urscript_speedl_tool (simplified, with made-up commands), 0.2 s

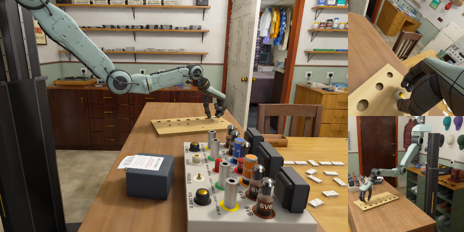R 209 333 1150, 5 100 2, 92 -5 38, 28, tips 20 33 148, 31 80 150, 8 79 150, -13 48 80. Base. Camera 388, 0 29 96, 100 -1 0

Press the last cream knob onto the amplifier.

speedl(in_tool([0.000, -0.003, 0.058, 0.00, 0.00, 0.00]), a=5)
rq_move(209)
set_thumb([0.001, 0.015, 0.000])
set_index([0.000, -0.018, 0.000])
set_middle([0.000, -0.018, 0.000])
set_ring([0.000, 0.000, 0.000])
set_base([0.000, 0.000, 0.00])
